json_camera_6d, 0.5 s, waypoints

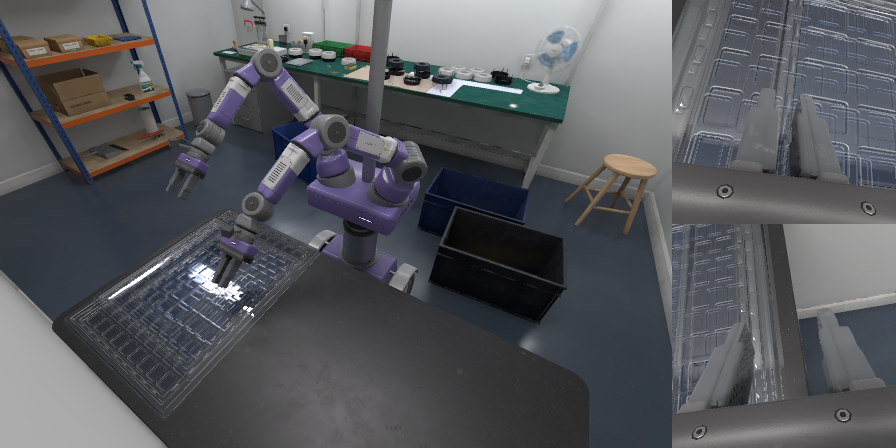R -513 -102 1017, -43 89 -12, -84 -36 40, 50. L -311 154 850, -42 90 -13, -85 -34 40, 16. Camera 742, 1 -76 -65
{"right": {"position": [-0.513, -0.102, 1.017], "rotation": [-0.318, -0.277, -0.907, -0.843, -0.356, 0.404], "gripper": 0.050}, "left": {"position": [-0.311, 0.154, 0.850], "rotation": [-0.319, -0.276, -0.907, -0.849, -0.343, 0.403], "gripper": 0.016}}

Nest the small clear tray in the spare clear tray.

{"right": {"position": [-0.513, -0.102, 1.017], "rotation": [-0.318, -0.278, -0.907, -0.843, -0.356, 0.405], "gripper": 0.050}, "left": {"position": [-0.311, 0.158, 0.853], "rotation": [-0.318, -0.277, -0.907, -0.847, -0.348, 0.403], "gripper": 0.014}}
